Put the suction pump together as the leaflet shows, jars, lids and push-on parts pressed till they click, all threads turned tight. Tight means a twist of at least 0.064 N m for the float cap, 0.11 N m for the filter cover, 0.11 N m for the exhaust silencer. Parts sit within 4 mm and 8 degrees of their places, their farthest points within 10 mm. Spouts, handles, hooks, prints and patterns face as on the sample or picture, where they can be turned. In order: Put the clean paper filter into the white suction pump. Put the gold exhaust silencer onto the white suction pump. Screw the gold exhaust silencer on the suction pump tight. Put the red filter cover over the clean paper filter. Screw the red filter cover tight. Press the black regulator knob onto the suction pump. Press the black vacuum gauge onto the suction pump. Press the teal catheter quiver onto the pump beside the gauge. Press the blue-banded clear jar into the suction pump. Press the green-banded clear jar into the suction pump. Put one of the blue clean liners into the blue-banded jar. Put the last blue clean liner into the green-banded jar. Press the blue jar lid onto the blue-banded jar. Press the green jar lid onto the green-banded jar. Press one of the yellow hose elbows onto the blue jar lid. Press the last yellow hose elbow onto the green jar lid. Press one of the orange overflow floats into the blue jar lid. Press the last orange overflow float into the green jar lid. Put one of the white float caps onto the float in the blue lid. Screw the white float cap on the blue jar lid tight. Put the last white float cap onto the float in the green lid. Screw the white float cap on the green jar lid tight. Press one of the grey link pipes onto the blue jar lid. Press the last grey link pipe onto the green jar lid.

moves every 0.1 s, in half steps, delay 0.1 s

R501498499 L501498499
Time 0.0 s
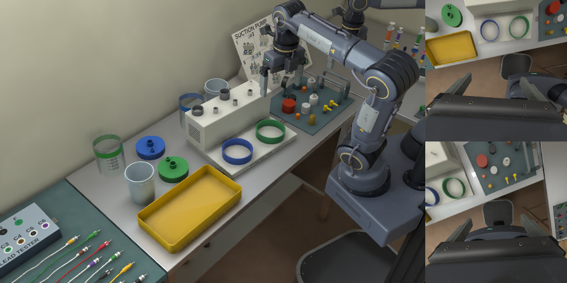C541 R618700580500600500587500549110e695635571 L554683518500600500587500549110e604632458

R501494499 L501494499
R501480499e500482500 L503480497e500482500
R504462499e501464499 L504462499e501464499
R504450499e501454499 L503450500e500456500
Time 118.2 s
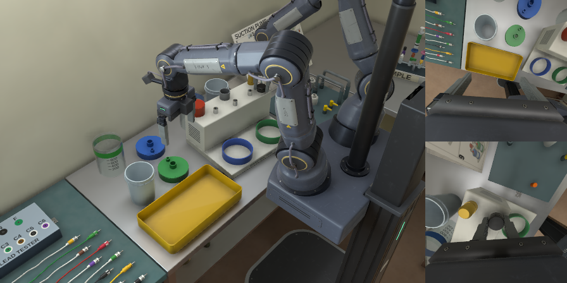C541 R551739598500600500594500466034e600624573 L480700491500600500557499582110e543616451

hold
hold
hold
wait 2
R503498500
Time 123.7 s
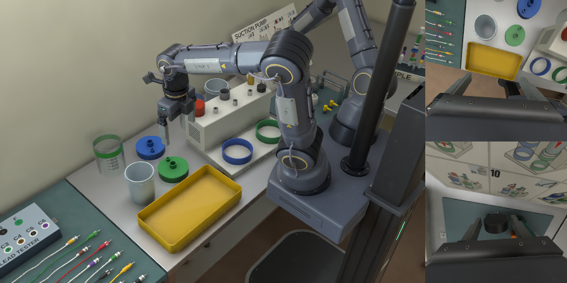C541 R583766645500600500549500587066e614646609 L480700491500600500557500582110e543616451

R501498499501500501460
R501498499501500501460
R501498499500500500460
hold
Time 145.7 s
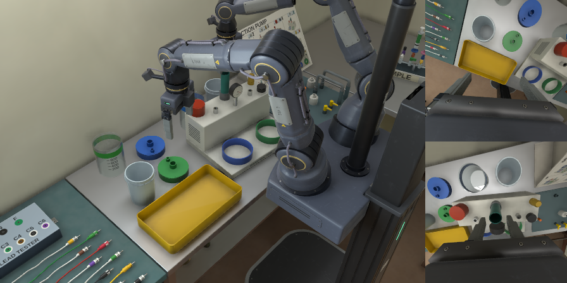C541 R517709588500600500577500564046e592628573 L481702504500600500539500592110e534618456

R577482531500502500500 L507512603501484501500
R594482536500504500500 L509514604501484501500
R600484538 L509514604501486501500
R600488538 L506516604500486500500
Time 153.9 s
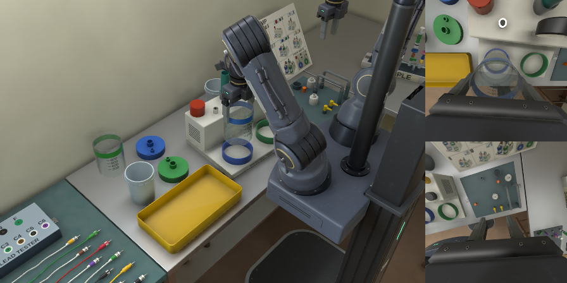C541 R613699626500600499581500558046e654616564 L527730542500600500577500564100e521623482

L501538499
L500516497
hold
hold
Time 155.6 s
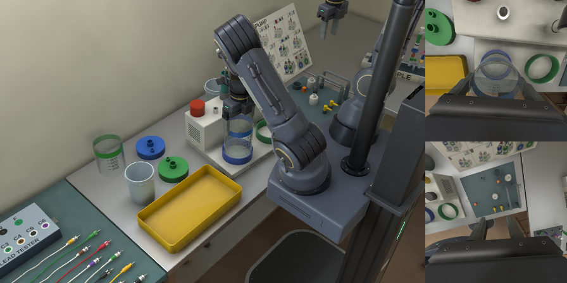C541 R613699626500600499581500558046e654616564 L527740542500600500576500565100e519626488

hold
hold
L501512499
L501526499
L501532499
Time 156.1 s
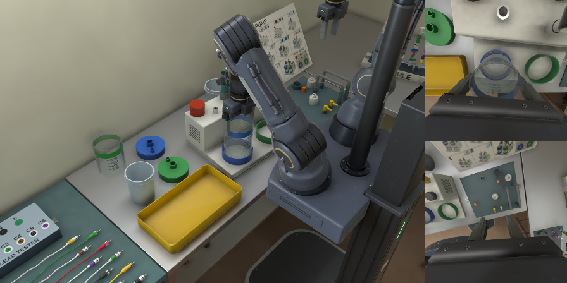C541 R613698626500600500581500558046e654616564 L527742542500600500576500565100e518627490

L500532497e484518521
L501530499
L504528498
L503530497
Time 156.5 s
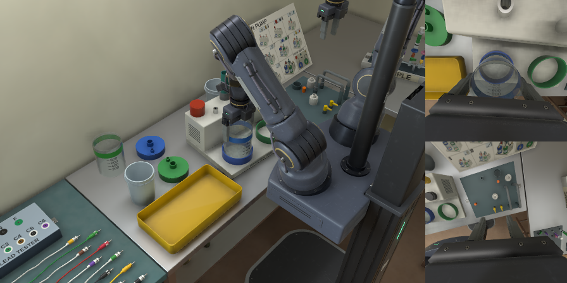C541 R614698626500600500581500558046e654616564 L527747542499600499576501565100e516628493

hold
hold
hold
L503518497
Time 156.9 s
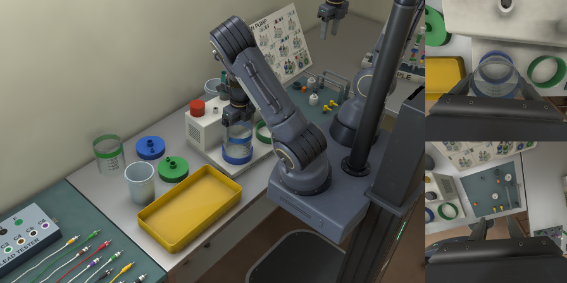C541 R614699626500600500581500558046e654616564 L527747542500600500576500565100e516629493

L501510496
L500502497
L500496497
L500494497
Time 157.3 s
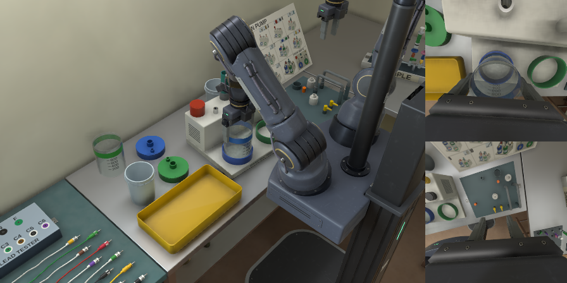C541 R613699627500600499581500558046e654616564 L527747542500600500576500565100e516628492

hold
hold
L501496499499502499510
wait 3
L501498496
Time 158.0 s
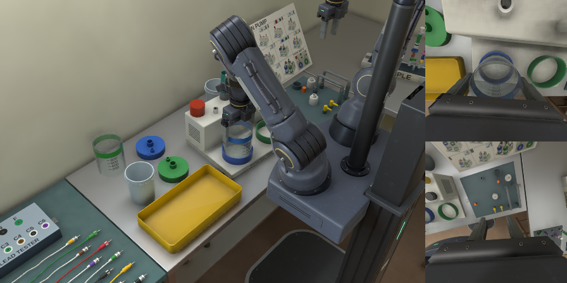C541 R613698626500600500581500558046e654616564 L527746542500600500577500564110e516628492

L501500496500500500500
hold
hold
hold
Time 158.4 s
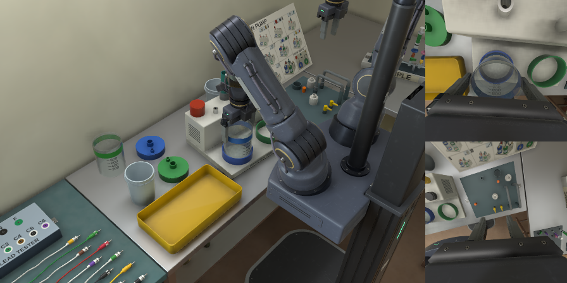C541 R613699626500600499581500558046e654616564 L527746542500600500577500564110e516628492

L501478499
L501456499
L500440497
L500440497
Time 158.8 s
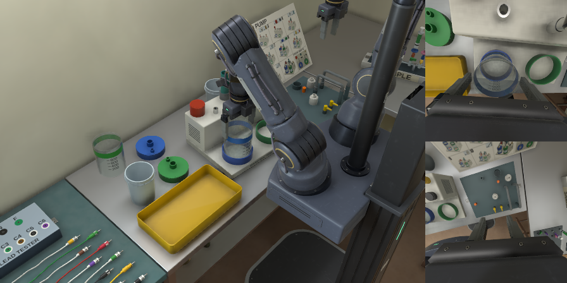C541 R613699626500600499581500558046e654616564 L527739542500600500577500564110e519625486

L499454499
L493474499501502501500
L473484497504506504500
L452488494507510507500
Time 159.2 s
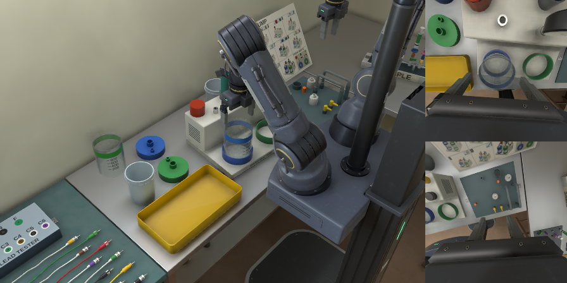C541 R613699626500600499581500558046e654616564 L524731542498600502578500563110e521623481

L422494492509510505500
L402496490507508504500
L389500490506508505500
L389502490506508505500
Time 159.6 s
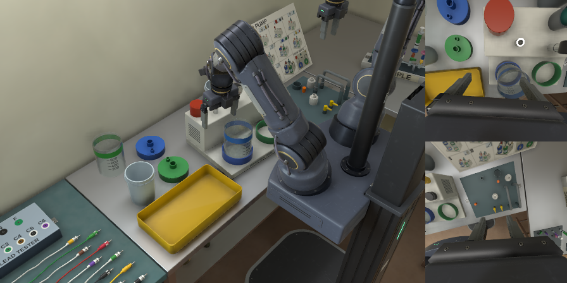C541 R613699626500600499581500558046e654616564 L504731541495600507582500557110e518624475

L390502488504506504500
L387502488504504504500
L387504488504504504500
L390506488504506504500e457532491
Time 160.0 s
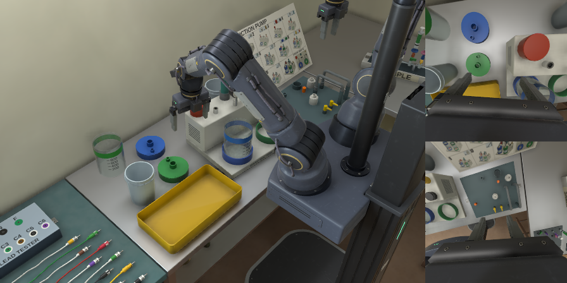C541 R613698626500600500581500558046e654616564 L479731538493599511584500554110e511629473

L390506488504506504500
L390506488504504504500
L392506489504504504500
L392506489504504504500
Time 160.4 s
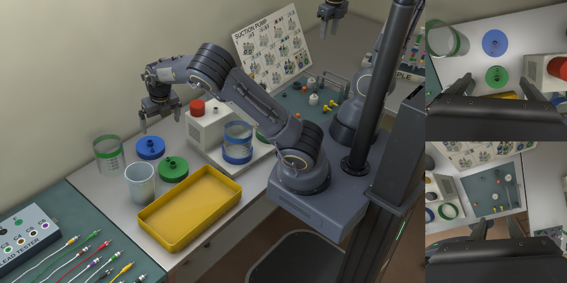C541 R613698626500600500581500558046e654616564 L455733536492599514587500550110e501638473

L392506489506506502500
L389508490507506504500
L395510489506506505500
L399510490506506505500
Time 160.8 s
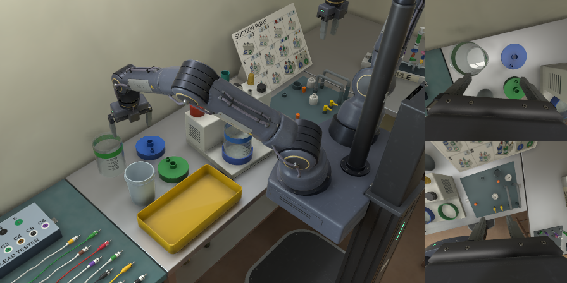C541 R613698626500600500581500558046e654616564 L431735534491598519589499546110e491650474

L415510494507508504500
L435510495509508505500
L456510496
L474510499504502504500
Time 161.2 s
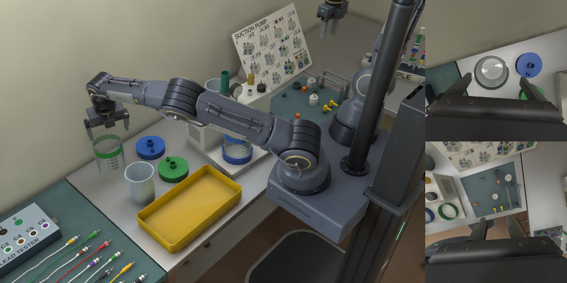C541 R613698626500600500581500558046e654616564 L415738533490597524591499542110e485662477

L490516502503502503500
L499522499
L501516499
hold
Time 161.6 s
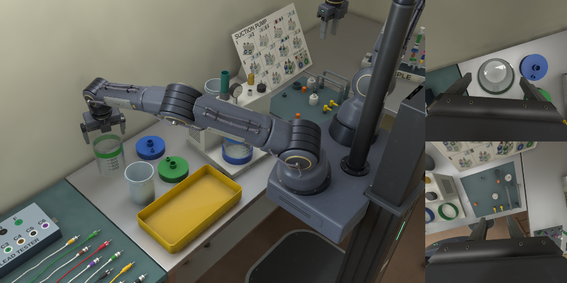C541 R613698626500600500581500558046e654616564 L414742533489596525591500541110e484665477

L503498500
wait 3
L503498500
L504498501
hold
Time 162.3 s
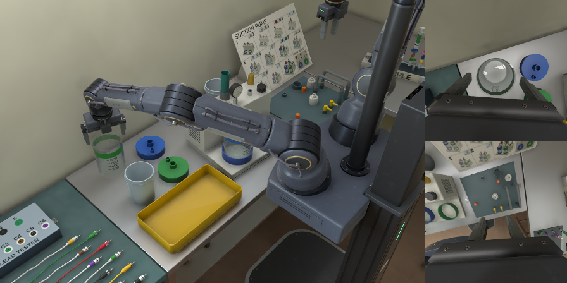C541 R613698626500600500581500558046e654616564 L414742533489596525591500541110e484665477

hold
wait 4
L500514503
L499528504
L500538503
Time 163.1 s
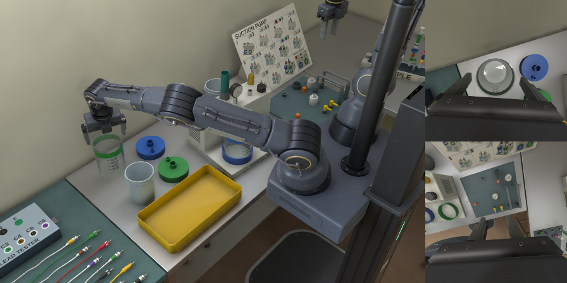C541 R613698626500600500581500558046e654616564 L414744534489596525591500541110e484667478

L501536499
L503532497
L501524499
L503514500
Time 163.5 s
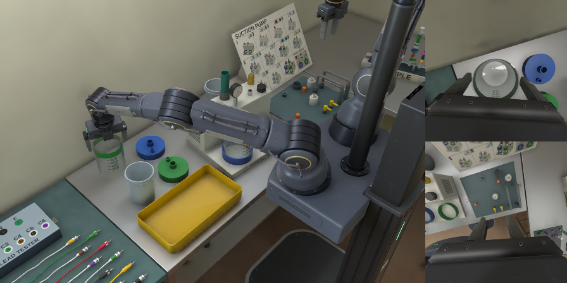C541 R613698626500600500581500558046e654616564 L414752534489596525591500541110e482671478

hold
hold
L501496499500500500460
L501496499500500500460
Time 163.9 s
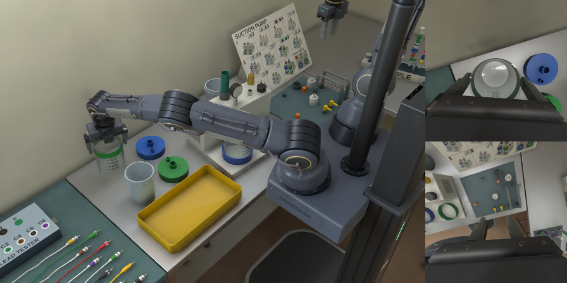C541 R613698626500600500581500558046e654616564 L414753534489596525591500541110e482671478

L503498500500500500460
hold
L503498500500500500460
L501498499500500500490
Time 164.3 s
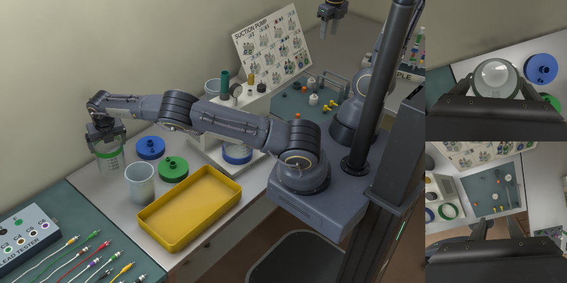C541 R613698626500600500581500558046e654616564 L414753534489596525591500541100e482671478

L501498499500500500490
L501498499500500500490
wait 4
L501480499
L503460500
L511432499500498500500e512464492
